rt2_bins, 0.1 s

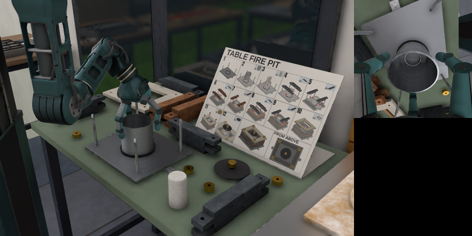R 220 226 92, 0 0 -100, -99 11 0, 111, tips 0 -64 152, 55 32 153, -55 32 153. Base. Camera 332 -779 603, 1 90 -44, 100 -2 -2

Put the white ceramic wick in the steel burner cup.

0 128 128 135 128 128 128 60 128 128 128 128 128 128 128 128 128 128 128 128
